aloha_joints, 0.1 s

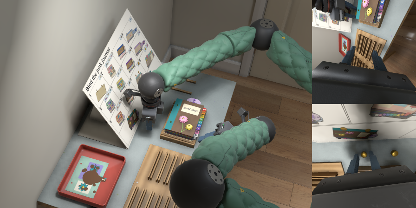R joints 92 30 -88 97 -89 93 -134, 797 -38 15, 0 -1 -100, 36 -93 0, 30. L joints 137 23 -118 141 73 -78 38, 551 26 132, 70 12 -71, -70 -12 -71, 50. Torso joints 449. Base. Camera 276 971 1524, 28 -56 -78, -88 -48 3
[2.396, 0.395, -2.056, 2.468, 1.279, -1.358, 0.655, 0.46, 1.600, 0.521, -1.535, 1.686, -1.549, 1.621, -2.343, 0.27, 0.449, 0.000, 0.000, 0.000]

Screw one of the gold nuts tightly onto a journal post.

[2.397, 0.395, -2.056, 2.468, 1.279, -1.358, 0.656, 0.46, 1.591, 0.523, -1.538, 1.688, -1.558, 1.614, -2.343, 0.27, 0.449, 0.000, 0.000, 0.000]
